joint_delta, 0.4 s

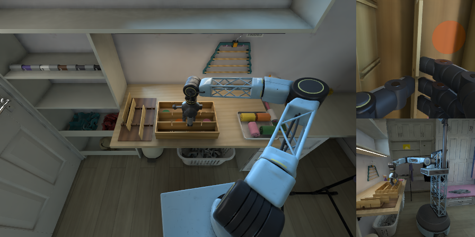R joints 52 82 81 118 95 -78 -106, 618 36 73, -3 2 -100, 99 -15 -4, 0, tips 0 -11 174, 30 10 178, 0 10 177, -30 10 177. Torso joints 590. Base. Camera 15 192 885, 62 -9 -78, -14 -99 0

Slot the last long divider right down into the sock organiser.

R504481522502527490496500t500528484i500485493m500485493r500484493 B500500500
